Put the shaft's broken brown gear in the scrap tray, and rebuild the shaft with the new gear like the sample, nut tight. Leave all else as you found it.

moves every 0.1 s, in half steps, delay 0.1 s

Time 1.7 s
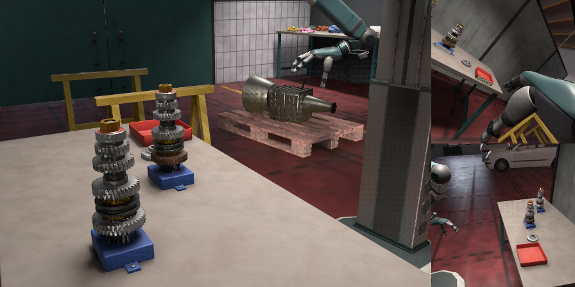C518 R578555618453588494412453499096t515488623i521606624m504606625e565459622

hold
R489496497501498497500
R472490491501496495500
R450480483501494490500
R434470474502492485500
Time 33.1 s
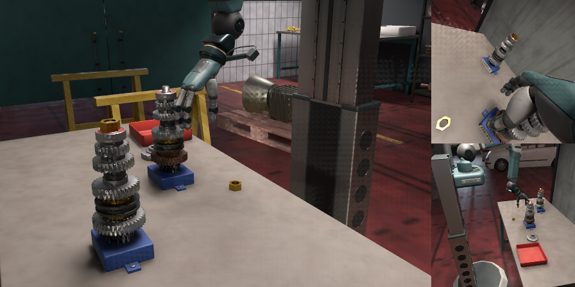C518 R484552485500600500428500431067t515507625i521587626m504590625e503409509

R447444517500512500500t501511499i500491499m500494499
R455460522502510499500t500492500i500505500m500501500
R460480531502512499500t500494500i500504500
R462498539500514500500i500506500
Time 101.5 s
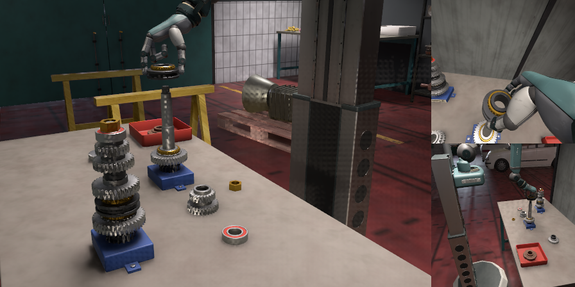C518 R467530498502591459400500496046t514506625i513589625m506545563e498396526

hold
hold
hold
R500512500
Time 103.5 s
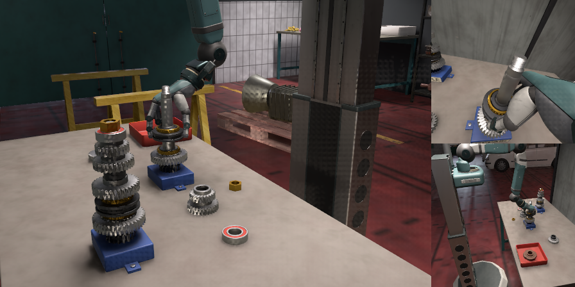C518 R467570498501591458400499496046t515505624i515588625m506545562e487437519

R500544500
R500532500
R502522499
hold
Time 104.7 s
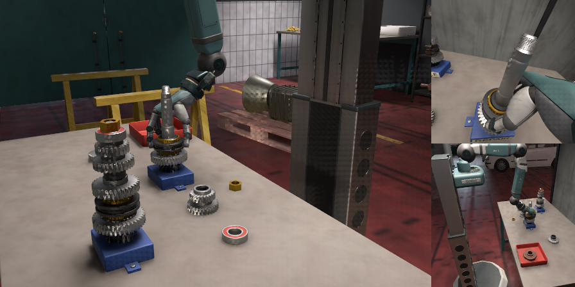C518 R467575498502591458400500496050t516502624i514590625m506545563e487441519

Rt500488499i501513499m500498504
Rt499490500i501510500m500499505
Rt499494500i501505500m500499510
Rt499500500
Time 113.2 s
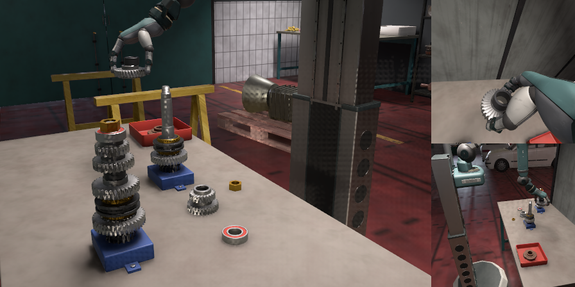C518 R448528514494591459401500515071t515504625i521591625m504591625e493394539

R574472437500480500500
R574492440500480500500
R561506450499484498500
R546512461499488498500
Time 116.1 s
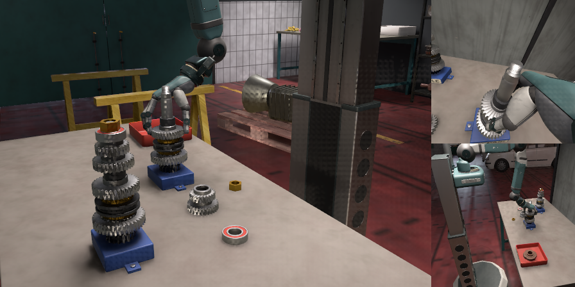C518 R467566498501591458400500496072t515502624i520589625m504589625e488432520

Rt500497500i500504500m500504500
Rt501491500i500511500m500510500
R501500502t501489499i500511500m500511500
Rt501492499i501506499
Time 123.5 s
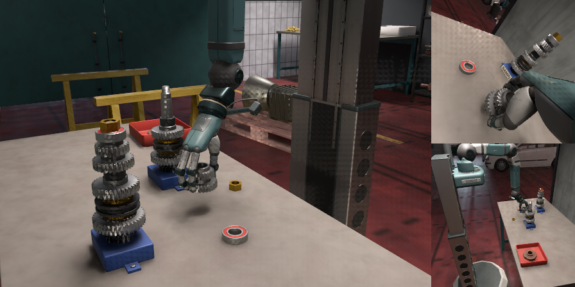C518 R489577459500600500441500419060t515510624i521585625m503585625e510437495

R484396528500506500500
R482396529500506500500
R482396532502508499500
R481398535502508499500
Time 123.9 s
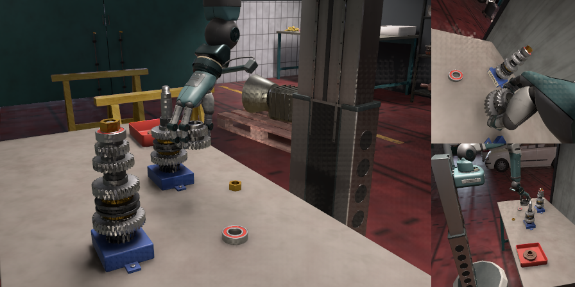C518 R486555465500600500437500422060t515510624i521585625m503585625e509415500

R479398536500508500500
R479400538500510500500
R476404542500512500500
R471414552500514500500
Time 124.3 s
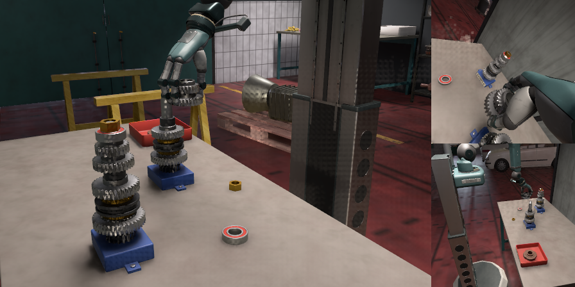C518 R481534473500600500431500427060t515510624i521585625m503585625e511396511

R466430560500516500500
R465456558502514499500
R468478552502512499500
R474494546500512500500
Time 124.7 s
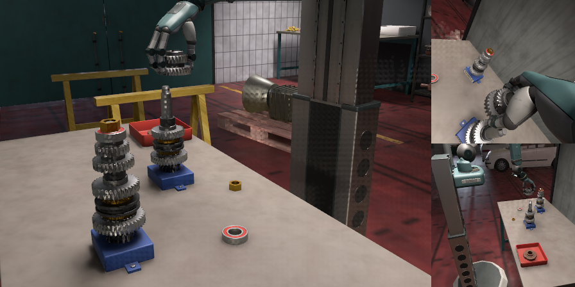C518 R474525485500600500424500435060t515510624i521585625m503585625e510387521

R475500540500512500500
R476508542500512500500
R474514543501510502500
R481520535501508502500
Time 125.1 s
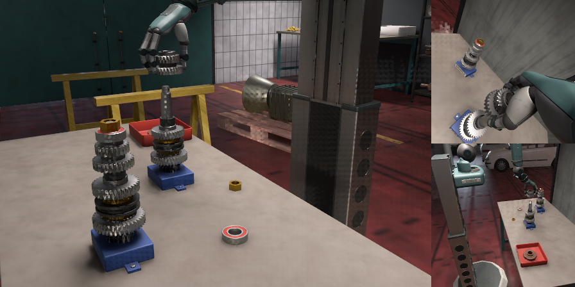C518 R469527494500600500419500442060t515510624i521585625m503585625e505388524

R488522523500506500500
R495512512
R499500505
hold
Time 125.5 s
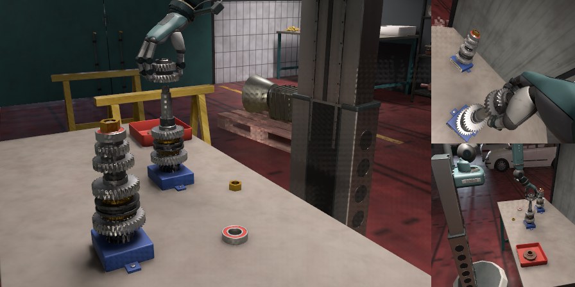C518 R468531497500600500417500444060t515510624i521585625m503585625e502392524

hold
hold
R500508500
R501522502
R501538502
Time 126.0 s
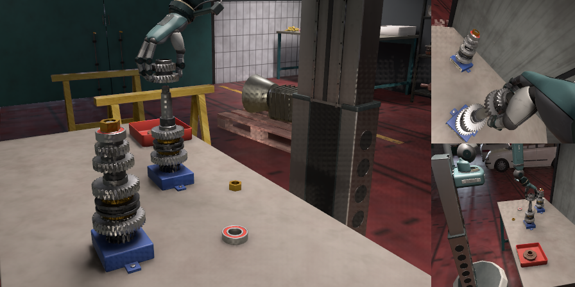C518 R468533497500600500417500444060t515510624i521585625m503585625e501394524

R500548500
R501552502
R501552502
R500542500
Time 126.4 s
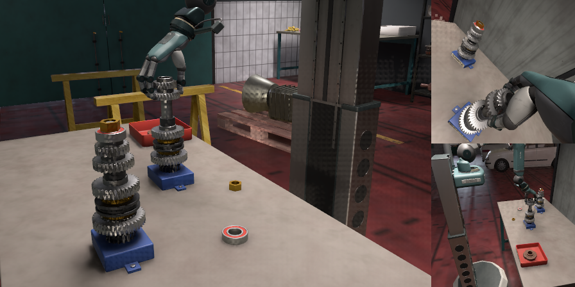C518 R468545497500600500417500444060t515509624i521584625m503584625e495406520

R500532500
R500524500
R500520500
R500510500
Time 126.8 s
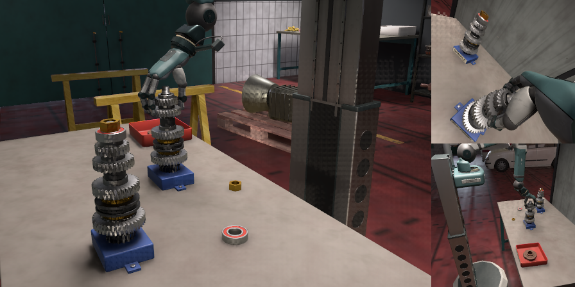C518 R468553497500600500417500444060t515509624i521584625m503584625e493413519

Ri499472495m502485497
hold
hold
R500500500t501522497i499486499m501493499
Rt500501500i499500500m499500500
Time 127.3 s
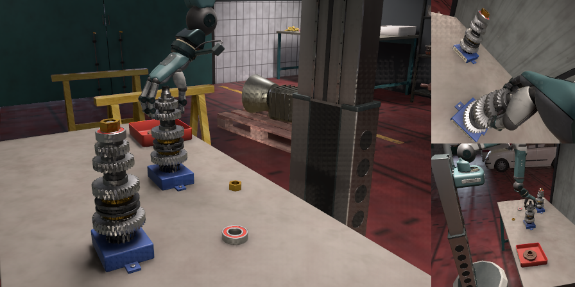C518 R468554497500600500417500444061t515508624i521584625m504584625e493413519

Rt500498500i500502500m499502500
Rt500497500i500504500m500504500
Rt500490499i500510500m500511500
Rt501486499i500514500m500513500
Rt501491500i500507500m500507500
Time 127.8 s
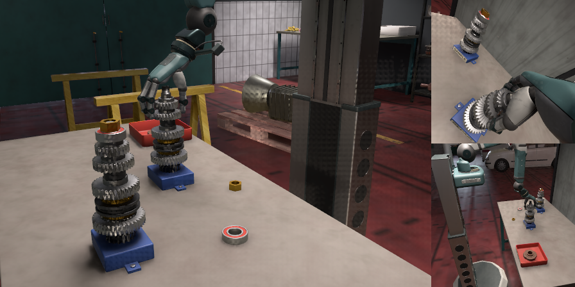C518 R468554497500600500417500444076t514501624i521592626m504592625e493413519

Rt501498500
R500498500t500508501i500494500m501494500
R504492495t500505501i500499500m501499500
R508488486500496500500t500513501i500494501m500496500
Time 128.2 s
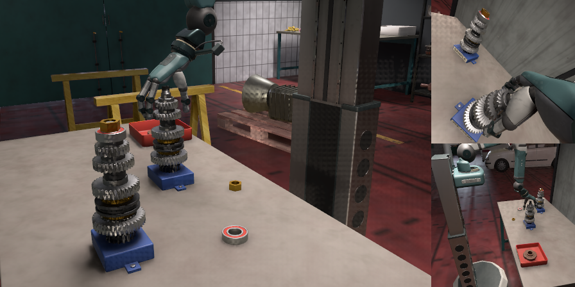C518 R468554497500600500417500444081t515499624i521594626m504594625e493413518

R516498465500490500500t500504500i500496500m500495500
R526514445500484500500i500497500m500495500
R536528427500480500500t500501499i500499499m500495500
R543532416500478500500i500497500
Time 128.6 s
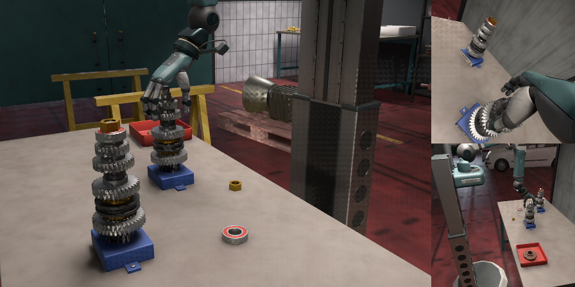C518 R472555488500600500422500437071t515504625i521590626m504590625e498415511

R546534412500478500500
R546534412500478500500t500516499i500490500m500494499
R546532410498480501500t500501500i500499500m500499500
R545532411497480499500
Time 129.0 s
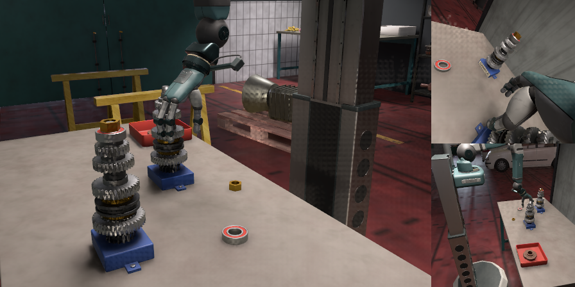C518 R481562469500600501434500425056t515513624i521584626m504585625e506423500

R546534412500480500500
R547534411500482500500
R546532412499482498500m500501500
R545532415500484500500t500499500
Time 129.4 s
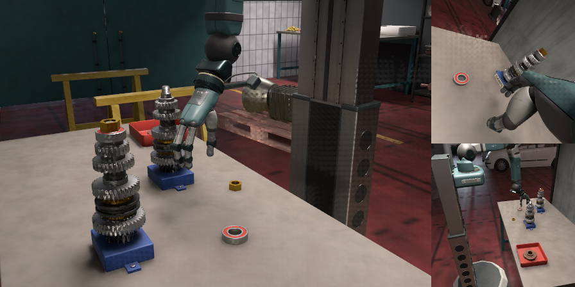C518 R491570450500600501446501416064t515508624i521587626m504586625e515432492

R540530427498486501500
R535530437498488501500
R530532445498490501500
R525536452498492501500
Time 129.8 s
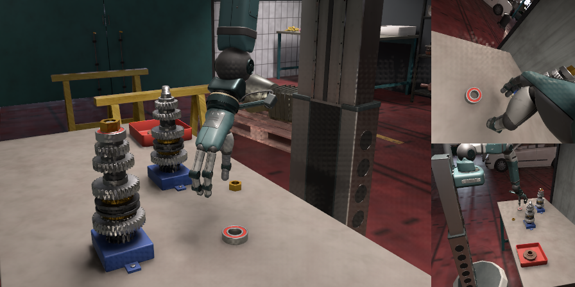C518 R499577435500600500455500411064t515507624i521587626m504587625e522442487

R517536466500494500500
R511532479
R506518490
hold
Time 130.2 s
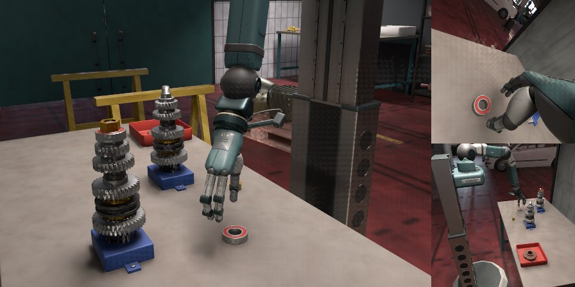C518 R502584428500600501458501409065t515507624i521587626m504587625e525451487

hold
hold
hold
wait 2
R511516496500498500500
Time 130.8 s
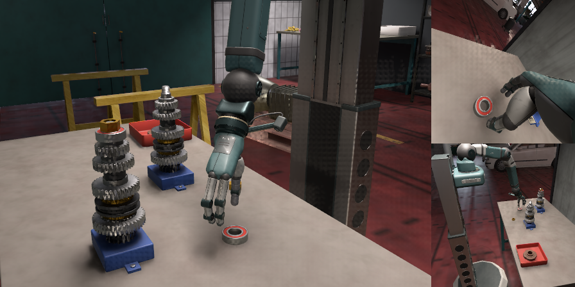C518 R502584428500600500458500409065t515507624i521587626m504587625e525451487

R521530492500496500500
R521536492500496500500
R518536494498496501500
R510534497
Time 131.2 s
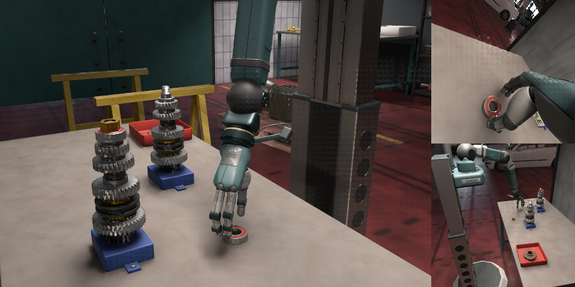C518 R506592426500600500461500408065t515507624i521587626m504587625e528458487

R503530498
R500518500
hold
hold
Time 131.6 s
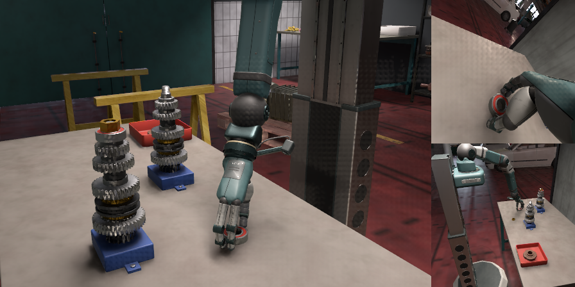C518 R507596426500600500461500408065t515507624i521587626m504587625e528463488

Rt500506500i500496500m500495500
hold
Rt500506500m500495500
Rt500505500i500496500m500495500
Ri500496500m500495500
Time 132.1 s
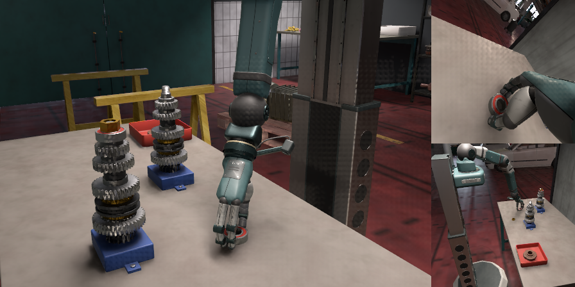C518 R507596426500600500461500408054t515513624i521583626m504582625e528463488

Rt500504500i500496500m500495500
Rt500504500i500495500m500495500
Ri500495500m500495500
Rt500499500i500494500m500500499
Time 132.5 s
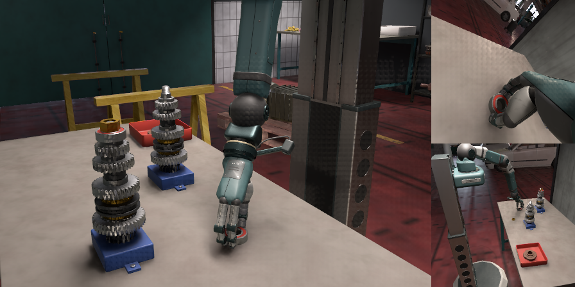C518 R507596426500600500461500408046t515516624i521578626m504577625e528463488

Rt500501500i500499500m500499500
Rt500508499i500496499m500498499
Rt501517497i500492498m500495499
Rt501520497i500489498m500493499
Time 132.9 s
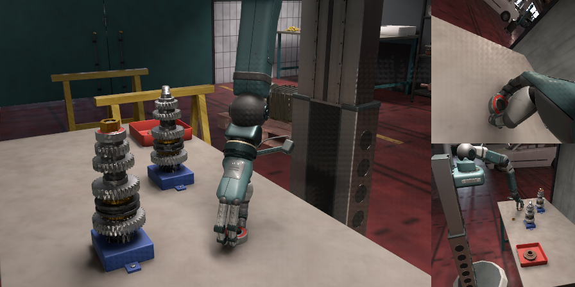C518 R507596426500600500461500408044t515516624i521576626m504576625e528463488

hold
Rt501519497i500488498m500492499
hold
hold
R500486500m501493498
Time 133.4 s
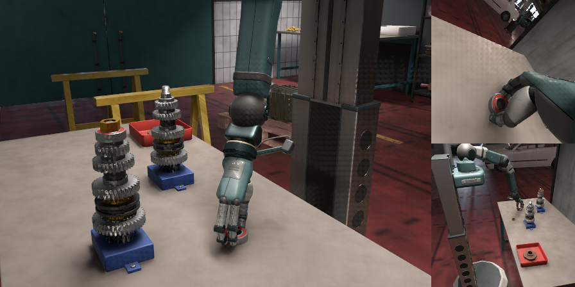C518 R506596426500600500461500408042t515518624i522575625m504575626e528463488

R500470500
R499452503
R498436508
R487420522502504499500
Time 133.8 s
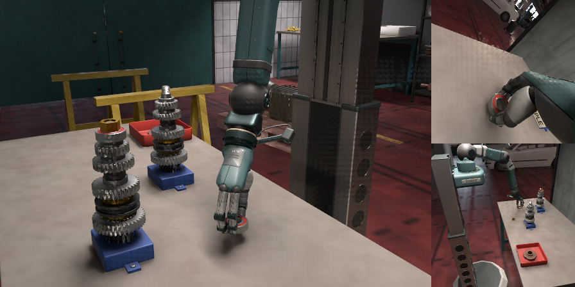C518 R506586427500600500461499408042t515518624i522575625m504575626e527452486

R479412538502508499500
R471410552500510500500
R466414560500512500500
R463420566502512499500
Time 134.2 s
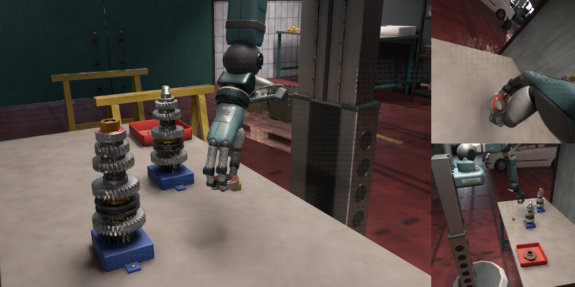C518 R501567437500600499455499411042t515518624i522575625m504575626e522430488

R460424570502514499500
R460426573502514499500
R458426574502516499500
R458426574502516499500
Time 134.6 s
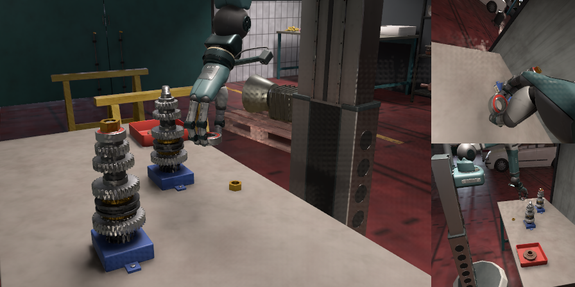C518 R492551452500600500445500417042t515518624i522575625m504575626e516412496

R458426574500516500500
R458426574500516500500
R456428575502518499500
R454434579502520499500
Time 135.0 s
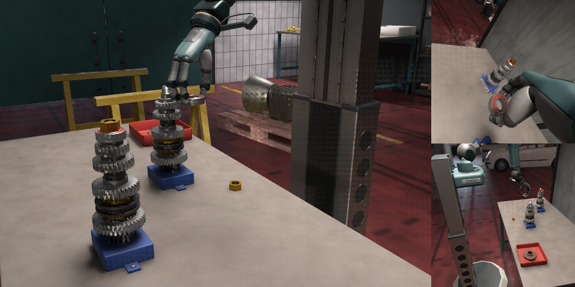C518 R484535468500600500435500424042t515518624i522575625m504575626e513396508

R453444581500520500500
R454460579500520500500
R459476571502518499500
R465490555502514499500
